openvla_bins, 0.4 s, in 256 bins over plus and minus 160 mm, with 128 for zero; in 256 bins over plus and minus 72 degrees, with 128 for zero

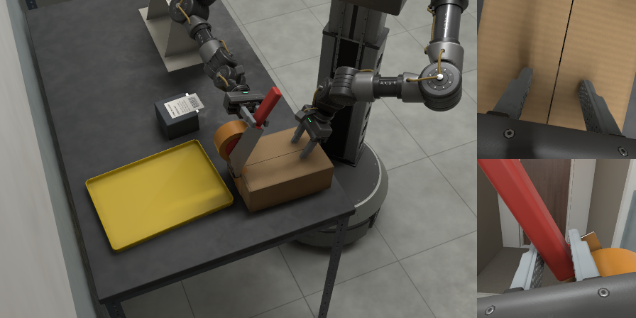R 55 -99 1532, 39 63 -67, -90 11 -42, 29. L 182 -35 1692, -39 70 60, -34 -71 61, 54. Base. Camera 1397, -2 -64 -77

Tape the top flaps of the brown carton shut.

151 121 134 126 124 132 0 128 128 128 128 128 128 127 128 128 128
